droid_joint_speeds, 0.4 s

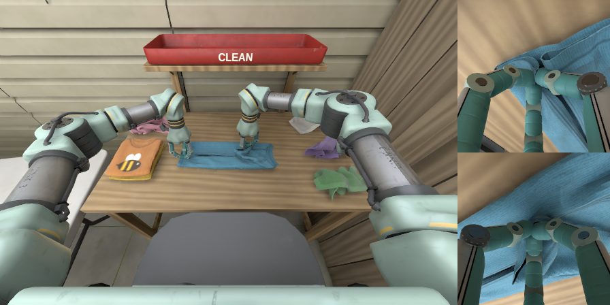R joints 92 13 -106 66 -110 92 -4, 599 -79 33, 0 0 -100, -88 -47 0, 0, tips 0 -10 143, 5 3 141, -5 3 142. L joints 82 31 -89 77 -126 113 9, 542 198 27, -18 0 -98, 98 0 -18, 0, tips 0 9 143, 6 -4 141, -7 -4 142. Torso joints 266. Base. Head 0 48. Camera 106 1 540, 66 0 -75, 0 -100 0

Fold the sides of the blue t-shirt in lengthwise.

[0.00, -0.01, 0.00, -0.04, 0.01, 0.00, -0.03, 0.98, 0.000, -0.030, 0.026, 0.033, 0.020, 0.038, -0.035, 0.020, 0.041, 0.01, -0.01, 0.00, -0.03, 0.00, 0.00, -0.02, 0.96, 0.000, 0.027, 0.022, 0.029, -0.017, 0.038, -0.028, -0.016, 0.035, 0.000, 0.000, 0.000, 0.000, 0.00, 0.00]
